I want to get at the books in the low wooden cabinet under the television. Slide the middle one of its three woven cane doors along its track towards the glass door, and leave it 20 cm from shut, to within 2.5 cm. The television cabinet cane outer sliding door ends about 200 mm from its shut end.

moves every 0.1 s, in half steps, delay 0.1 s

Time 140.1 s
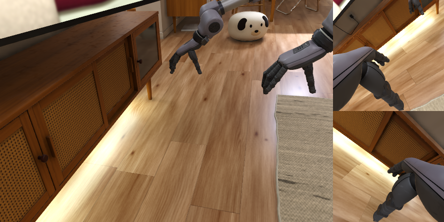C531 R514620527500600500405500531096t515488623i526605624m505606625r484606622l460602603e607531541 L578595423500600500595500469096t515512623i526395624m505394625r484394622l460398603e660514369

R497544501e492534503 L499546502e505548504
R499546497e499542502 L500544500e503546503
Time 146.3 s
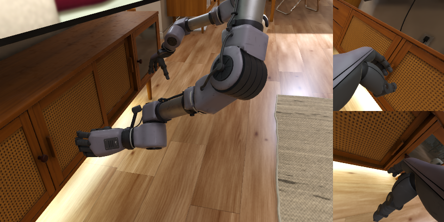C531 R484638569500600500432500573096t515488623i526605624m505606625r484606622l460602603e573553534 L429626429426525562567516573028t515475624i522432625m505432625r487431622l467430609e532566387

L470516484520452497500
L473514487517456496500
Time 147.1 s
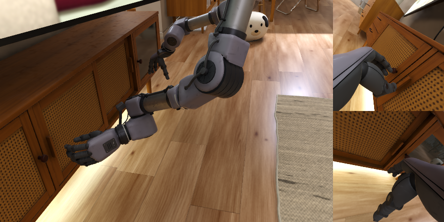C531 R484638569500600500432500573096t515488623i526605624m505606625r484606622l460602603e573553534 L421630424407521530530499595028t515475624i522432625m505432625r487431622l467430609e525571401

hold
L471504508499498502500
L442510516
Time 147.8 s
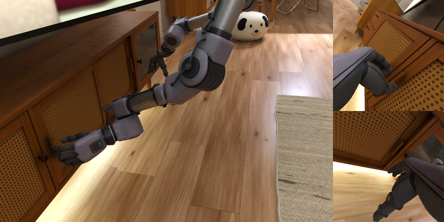C531 R483638569500600500432500574096t515488623i526605624m505606625r484606622l460602603e573553534 L406633428406520529530500595027t515475624i522433625m505433625r487432622l467431609e514572418

L486504503i500505500m500505500r500505500l501505500
L493502501t500497501i500505500m500505500r500505500l501505500
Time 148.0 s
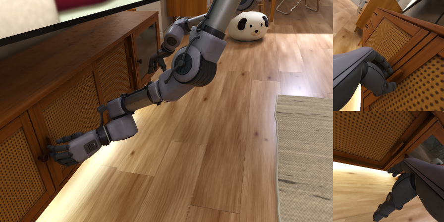C531 R484638569500600500432500573096t515488623i526605624m505606625r484606622l460602603e573553534 L404634429406520529530500595020t515472624i522436625m505436625r488436622l468435609e512572420

Lt500497501i500505500m500505500r500505500l501505500
Lt500496500i500505500m500505500r500505500l501505500
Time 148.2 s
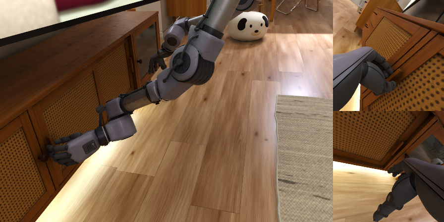C531 R484639569500600500432500573096t515488623i526605624m505606625r484606622l460602603e573553534 L403634429406520529530500596016t515471624i522439625m505439625r488439622l469438609e511572421

Lt500494500i499505500m500505500r500505500l501505500
Lt500494500i500501500m500500499r500505500l501505500
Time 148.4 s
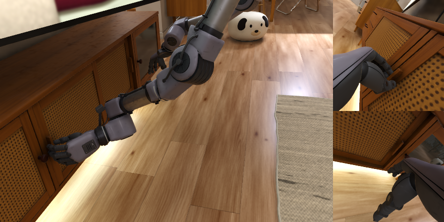C531 R484638569500600500432500573096t515488623i526605624m505606625r484606622l460602603e573553534 L403634429406520529529500596012t515468625i521441626m505441626r488442622l469441609e511572421

Lt500495500r500505500l501505500
L500500504t500498499i500503499m500502499r501506500l501505500
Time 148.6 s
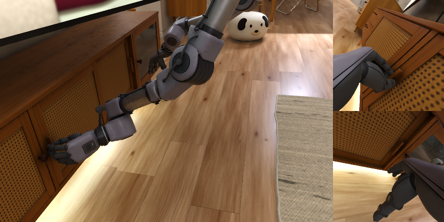C531 R484639569500600500432500573096t515488623i526605624m505606625r484606622l460602603e573553534 L403634429406520529529500596008t515466625i521442626m505442626r488444622l470443609e512572421

L505500515t500493497i499507498m500505499r500502499l501504500
L507500531500500500500t501487495i499511496m500507498r500504498
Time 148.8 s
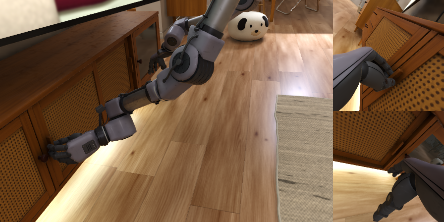C531 R484639569500600500432500573096t515488623i526605624m505606625r484606622l460602603e573553534 L403634429406520529529500596008t515464625i521442626m505442625r489446623l471447609e512572421

L515502560t501484494i499513495m500508497r500505498
L523502587t502486495r500504498
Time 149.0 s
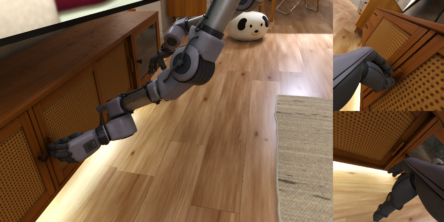C531 R483639568500600500432500573096t515488623i526605624m505606625r484606622l460602603e573553534 L404634432406521528529501596005t515462624i521442626m505442626r489445622l471448609e513573423

L531502605r500504498
L533502612r500505498
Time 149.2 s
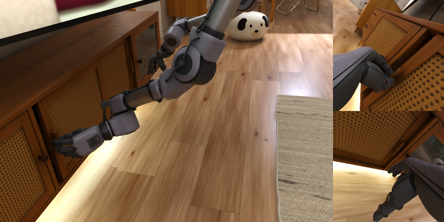C531 R484639568500600500432500573096t515488623i526605624m505606625r484606622l460602603e573553534 L407634440406521528529501596005t515462624i521443626m505442626r489446622l471449609e515574427

L533502617r500504498
L533502612
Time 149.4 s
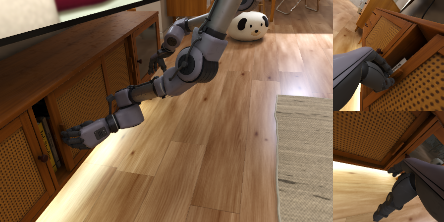C531 R484639569500600500432500574096t515488623i526605624m505606625r484606622l460602603e573553534 L409634449406521528529501596005t515462624i521443626m505442626r489446622l471449609e516575430

L529502604
L528502597
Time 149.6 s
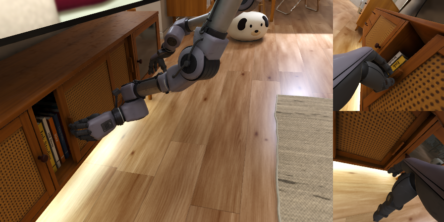C531 R484639568500600500432500573096t515488623i526605624m505606625r484606622l460602603e573553534 L413634460406520528529501596005t515462624i521443626m505442626r489446622l471449609e518576437

L521502577
L515502560t501490497i499509497m500506498r500503499
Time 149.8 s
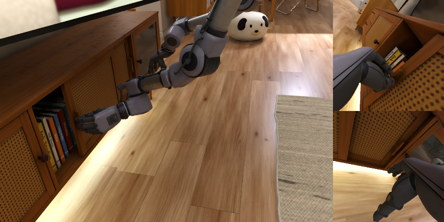C531 R484639569500600500432500573096t515488623i526605624m505606625r484606622l460602603e573553534 L416634471406520528529501596005t515462624i521443626m505442626r489446622l471449609e520576447

L510502539t500496499i500503499m500502499r500501500
L505502526t500501500i500499500m500499500r500499500
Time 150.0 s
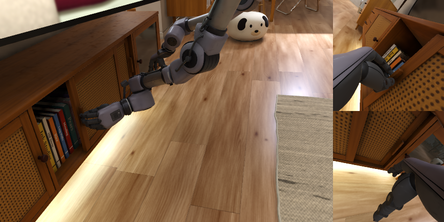C531 R484639569500600500432500574096t515488623i526605624m505606625r484606622l460602603e573553534 L418634476406520528529501596005t515463624i521442626m505442626r489446622l471449609e520575450

L502502516l500499500
Lt500501500r500499500l500498500
